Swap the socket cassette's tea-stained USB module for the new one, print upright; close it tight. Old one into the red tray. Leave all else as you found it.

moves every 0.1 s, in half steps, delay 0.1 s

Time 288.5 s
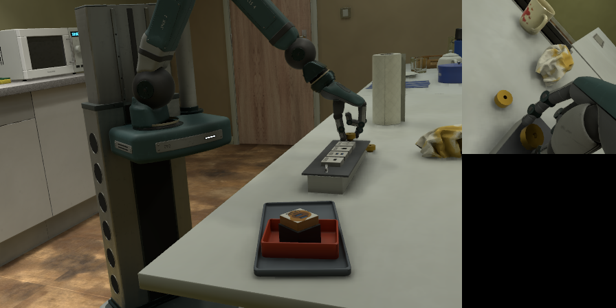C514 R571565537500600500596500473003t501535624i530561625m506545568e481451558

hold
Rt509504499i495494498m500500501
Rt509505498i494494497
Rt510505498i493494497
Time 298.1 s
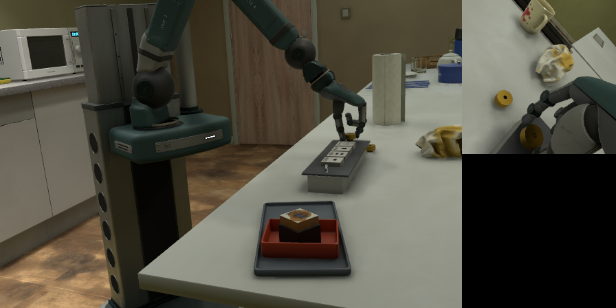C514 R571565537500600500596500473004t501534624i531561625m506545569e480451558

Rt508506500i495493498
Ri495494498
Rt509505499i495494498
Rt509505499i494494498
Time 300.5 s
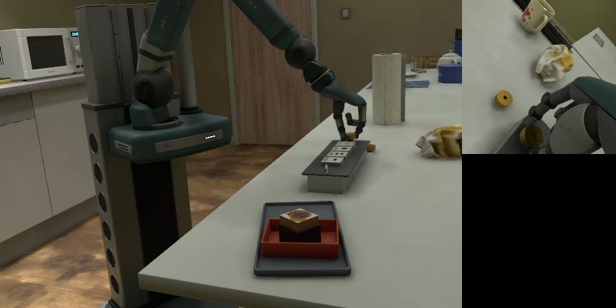C514 R571565537500600500596500473007t505532624i526563625m506545569e480451558

Rt511506498i493494497
Rt511507498i493493498
Rt511508498i494492498
Ri495491498
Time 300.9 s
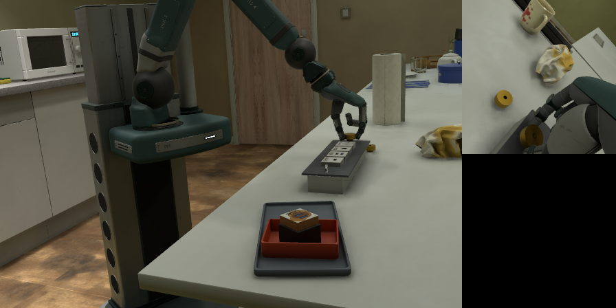C514 R571565537500600500596500473012t512529625i518566626m506545569e481451558

Rt504500500i496500500
Rt502497499i498502499
Rt501495499i499504499
Rt498497499i502503499
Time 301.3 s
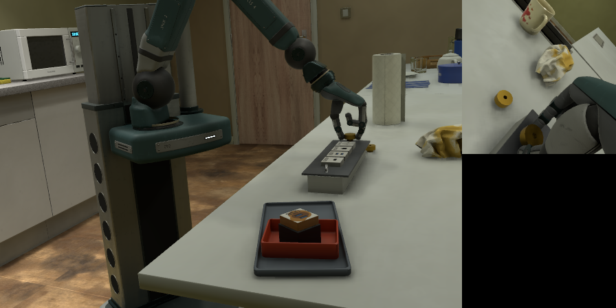C514 R571565537500600500596500473015t516526624i515568625m506545569e480451558

Rt492499500i508501500
Rt486503500i514497500
Rt485507500i515494500
Rt490508500i509493500
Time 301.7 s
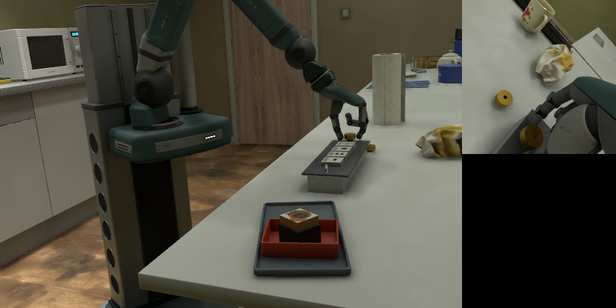C514 R571565537500600500596500473014t504527624i528567625m506545569e481451558

Rt498509500i502492500
Rt505510500i496490499
Rt508510499i495490498
Rt508506500i495493498
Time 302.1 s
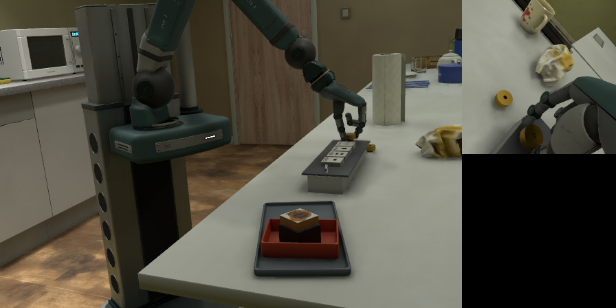C514 R571565537500600500596500473003t502535624i530561625m506545569e481451558

hold
Rt509505499i494494497
Rt510505498i494494497
Rt511505498i493494497
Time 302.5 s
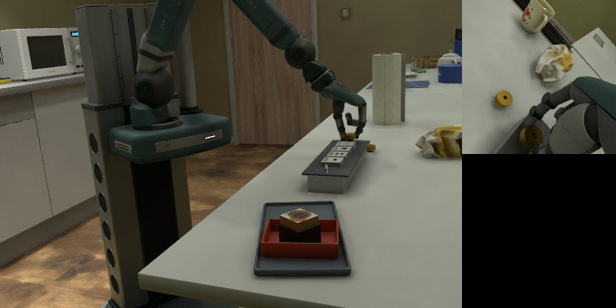C514 R571565537500600500596500473007t504532625i526563625m506545569e480451558

Rt512506498i493493498
Rt511507498i493492498
Rt510508498i494492498
Rt509509497
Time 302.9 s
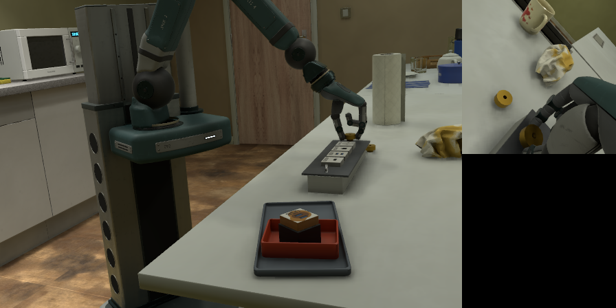C514 R571565537500600500596500473012t514529625i516566626m506545569e481451558

Rt504498499i498501499
Rt502496500i499504500
Rt500496500i501504500
Rt494498500i505502500
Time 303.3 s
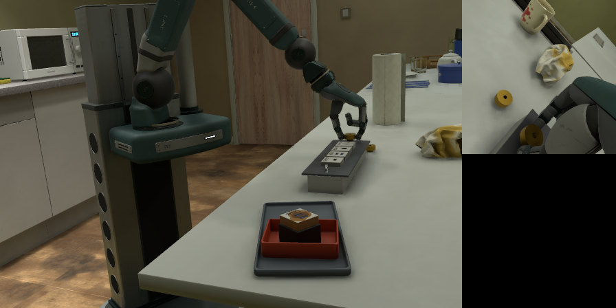C514 R571565537500600500596500473016t516526624i515569625m506545569e481451558

Rt488501500i512499500
Rt484505500i515495500
Rt488508500i512493500
Rt495508500i505492499
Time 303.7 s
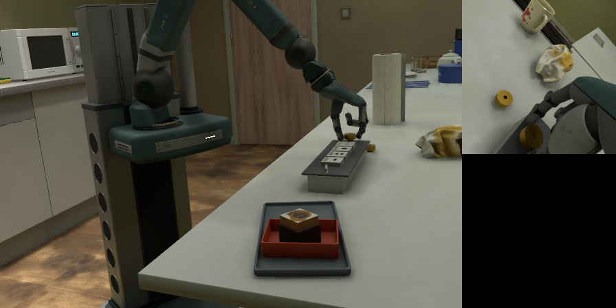C514 R571565537500600500596500473012t501528625i530566626m506545569e480451558

Rt503510499i498490498
Rt507510499i494490498
Rt508507499
hold
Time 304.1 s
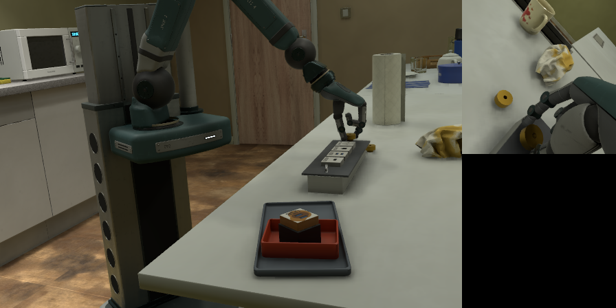C514 R571565537500600500596500473004t502534624i529561625m506545569e480451558

Rt508505499i495494497
Rt509505499i494494497
Rt511505498i493494497
Rt511506498i493494498
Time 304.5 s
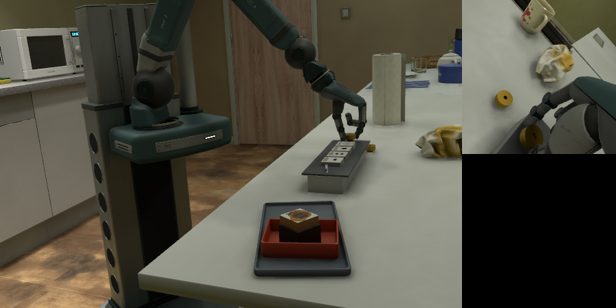C514 R571565537500600500596500473008t505531624i525563625m506545569e481451558

Rt511507498i493493498
Rt511508498i494492498
Ri495491498
Rt504500500i496500500
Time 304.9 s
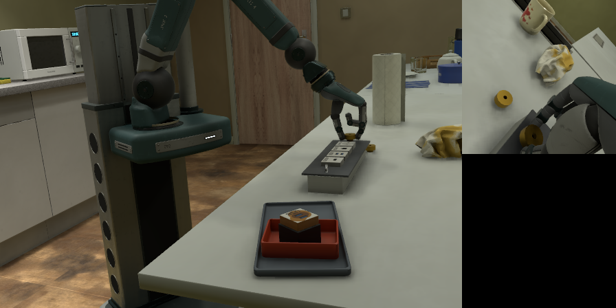C514 R571565537500600500596500473012t515529625i516566626m506545569e481451558

Rt502497499i498503499
Rt501495499i500504499
Rt497497499i503503499
Rt490499500i509501500
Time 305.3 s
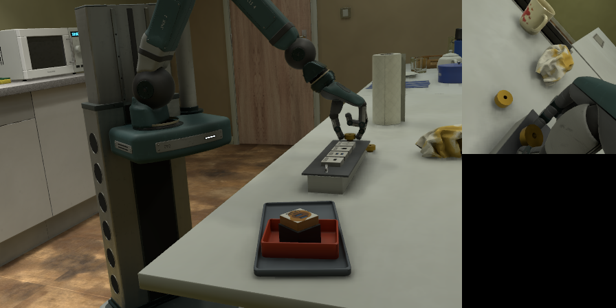C514 R571565537500600500596500473018t515525624i516570625m506545569e480451558

Rt485504500i514496500
Rt485507500i514493500
Rt492508500i508492500
Rt500510500i501491499
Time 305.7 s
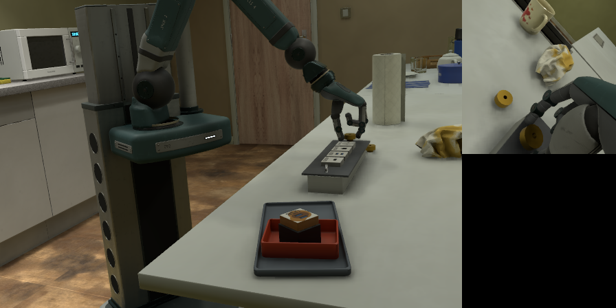C514 R571565537500600500596500473010t499530624i531564625m506545569e480451558

Rt506511499i495490498
Rt508510499i495490498
Rt508505500i495493499
Rt508505500i495494498
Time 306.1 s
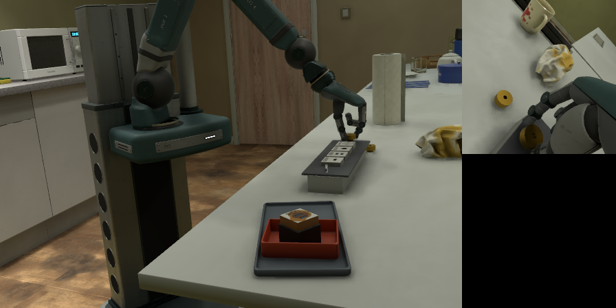C514 R571565537500600500596500473003t502535624i529561626m506545569e480451558

Rt509505499i494494497
Rt510505498i493494497
Rt511505498i493494497
Rt512506498i493493498
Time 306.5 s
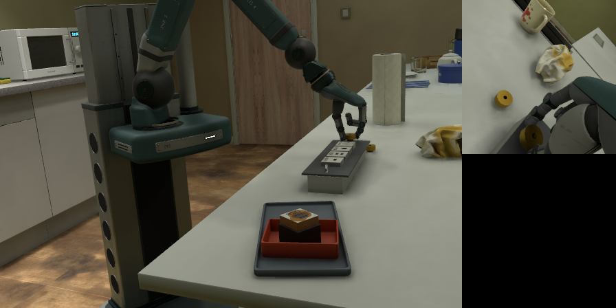C514 R571565537500600500596500473009t506531624i523564625m506545569e481451558

Rt511507498i494492498
Rt510509498i495491498
hold
Rt503498499i498502499
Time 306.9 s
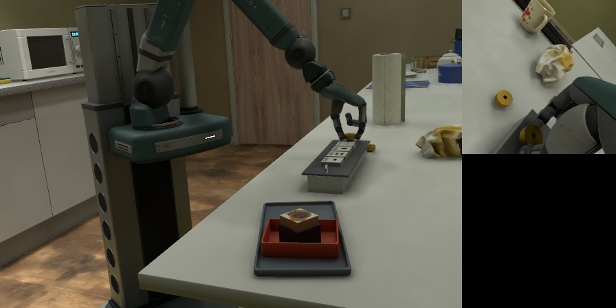C514 R571565537500600500596500473012t516529625i515566626m506545569e480451558

Rt501495499i499504499
Rt499496500i502504500
Rt493498500i507502500
Rt487502500i513498500
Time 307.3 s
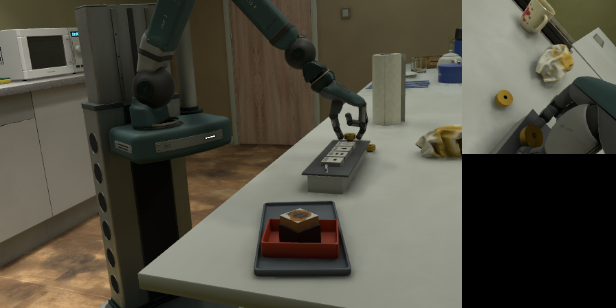C514 R571565537500600500596500473018t515525624i517570625m506545569e481451558

Rt484506500i515494500
Rt489508500i511493500
Rt496509500i503492499
Rt504510499i496490498
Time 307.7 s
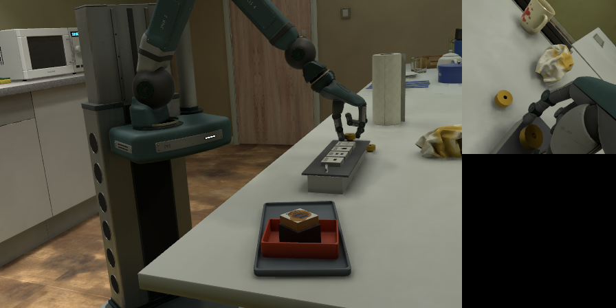C514 R571565537500600500596500473006t500533624i531562625m506545569e480451558

Rt508510499i494490498
Rt508506500
Ri495493498
Rt509505499i495494498
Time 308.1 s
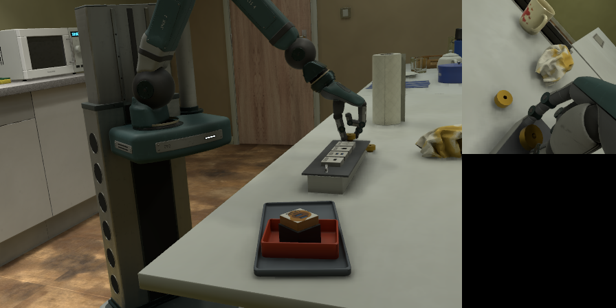C514 R571565537500600500596500473005t502534625i528561625m506545569e480451558

Rt510505498i494494497
Rt511505498i493494497
Rt512506498i493494497
Rt511507498i493493498
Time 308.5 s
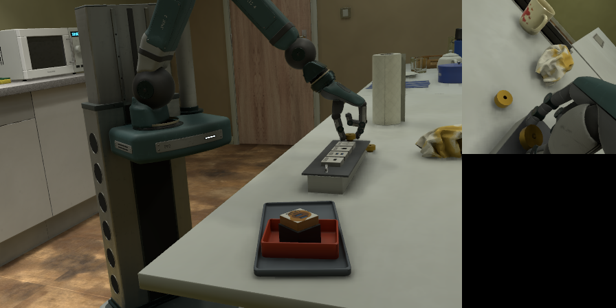C514 R571565537500600500596500473010t508530624i522565625m506545569e481451558

Rt510508498i494492498
Rt508509498
Rt503499500i497500500
Rt502496500i499503500
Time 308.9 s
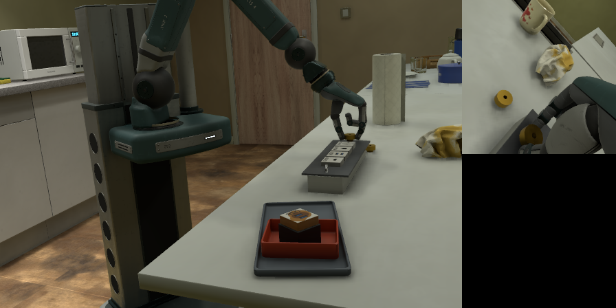C514 R571565537500600500596500473012t516528625i515566626m506545569e481451558

Rt501495499i500504499
Rt496497499i504503499
Rt489500500i510500500
Rt484505500i514496500
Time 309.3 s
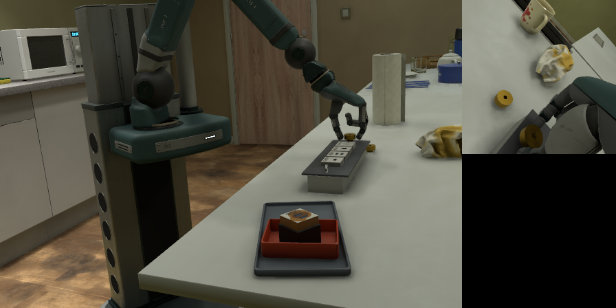C514 R571565537500600500596500473018t512524624i519570625m506545569e480451558

Rt486507500i514493500
Rt493509500i507492500
Rt502510500i500491499
Rt507511499i494490498
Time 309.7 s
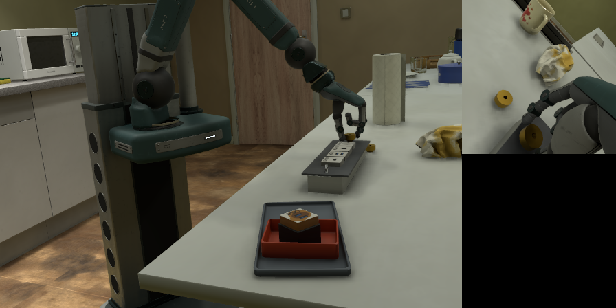C514 R571565537500600500596500473005t500533625i531562625m506545569e480451558

Rt509507499
Ri495493498
Rt508505499i495493498
Rt509505499i494494498
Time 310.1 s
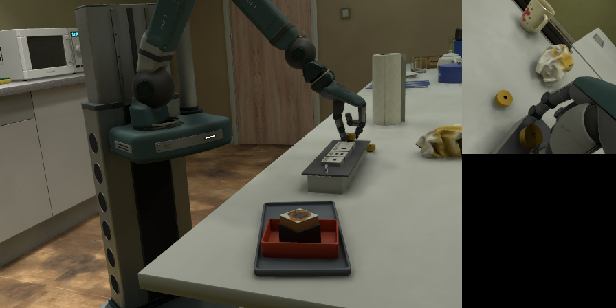C514 R571565537500600500596500473005t503533624i528562625m506545569e481451558

Rt510505499i493494498
Rt511506498i493494497
Rt511507498i493493497
Rt511508497
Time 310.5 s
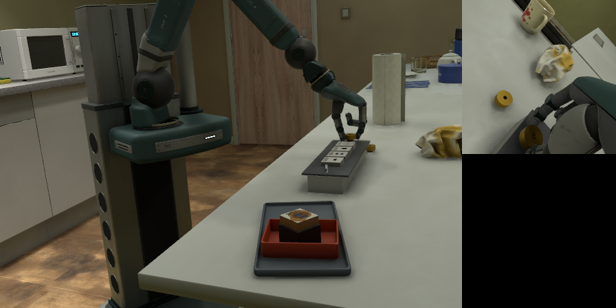C514 R571565537500600500596500473011t509530625i520565625m506545569e481451558

Ri496491497
Rt505509498i498491498
Rt503505499i499495499
Rt502498500i499502500
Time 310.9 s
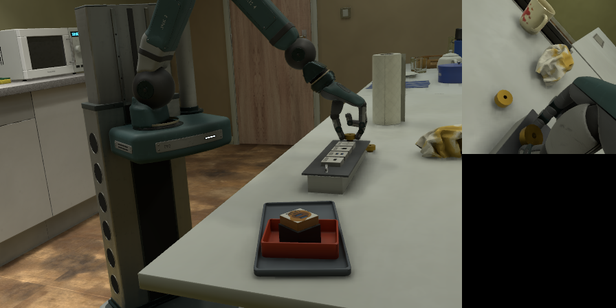C514 R571565537500600500596500473012t515528625i515566625m506545569e481451558

Rt501495500i499504500
hold
Rt501497500
hold
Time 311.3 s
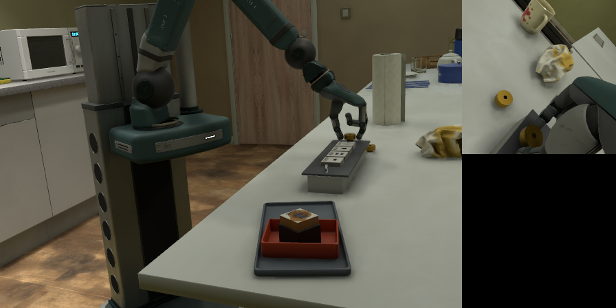C514 R571565537500600500596500473019t517524625i515570625m506545569e480451558

hold
Rt499500500
Rm500499504
Ri501500500
Rt499503500i500497500m500498504
Rt499506500i500494500m500499502
hold
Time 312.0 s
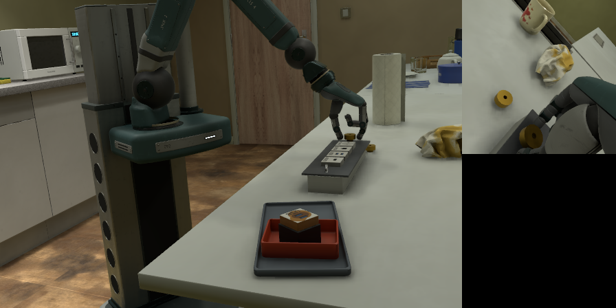C514 R571565537500600500596500473016t515525625i515569625m506544574e480451558

Rt500505500i500494500
Rt501502499i501496499
Rt501506498i502493498m500500499
Rt501510497i502489497m500500497
Rt501511497
Ri501489497m500500497
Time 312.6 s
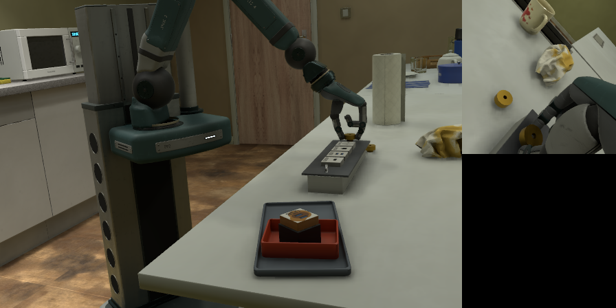C514 R571565537500600500596500473011t515528624i516566625m506543572e481451558

Rm500500497
Rm500500497
Rm500500497
hold
Rm500500497
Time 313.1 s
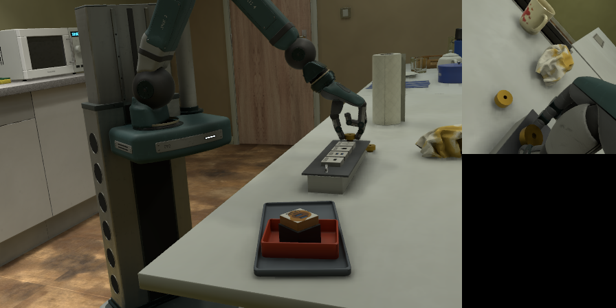C514 R571565537500600500596500473011t515529624i515566625m507544568e481451558

hold
hold
Rm500500497
hold
hold
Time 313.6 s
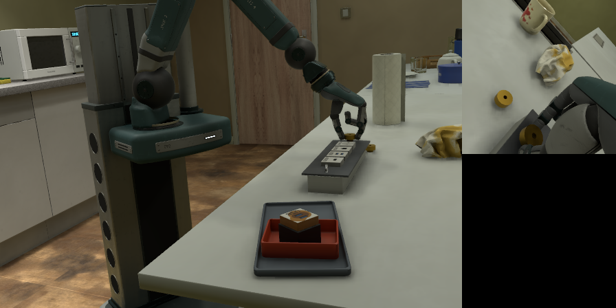C514 R571565537500600500596500473011t515529624i515566625m507544564e481451558

Rm500501499
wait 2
Rt501508498i501492498m500500501
Rt500498500i500502500m500499502
Rt499495500i501505500m500499503
Rt494496500i505504500m500499503
Rt488500500i511500500m500500503
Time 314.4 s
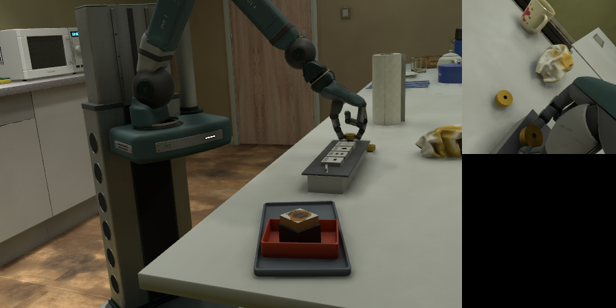C514 R571565537500600500596500473016t514525624i517570625m507543565e481451558

Rt485506500i515495500
Rt487508500i513492500m500500502
Rt495509500i505491500
Rt504511499i497489498
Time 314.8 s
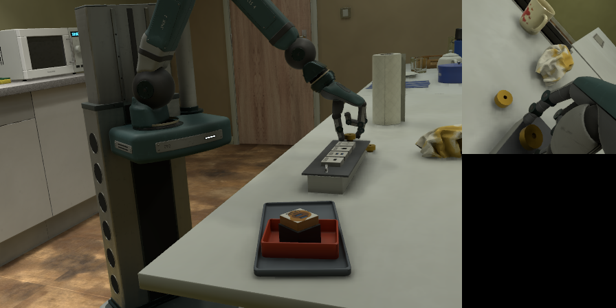C514 R571565537500600500596500473007t498531624i532563626m507543568e480451558

Rt509513499i493488497m500500501
Rt511508499
Ri494491497
Rt510505499i494492497m500500501
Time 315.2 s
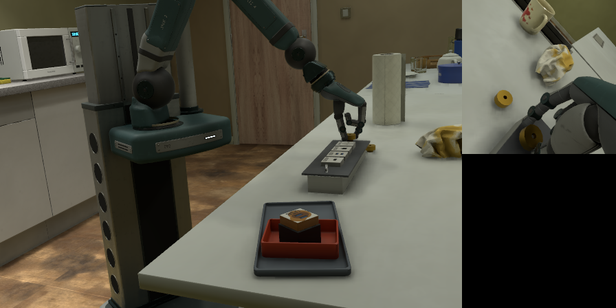C514 R571565537500600500596500473002t502535624i529561626m507543569e481451558

Rt511506499i493492497
R497500501t512507498i493492496
Rt513508497i493491496
Rt513509497i494490496
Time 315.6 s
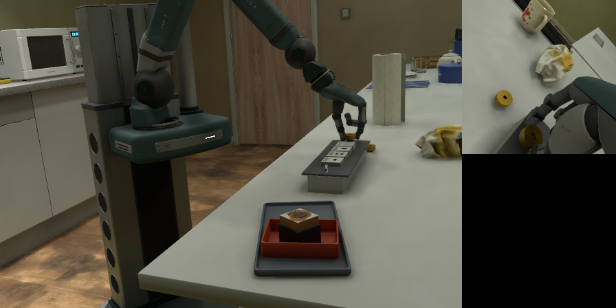C514 R571565537500600500596500473007t507532624i522565626m507543570e480451558

Rt512510497i495488497
Ri497488497
Rt505499500i497500500
Rt502496500i498502500
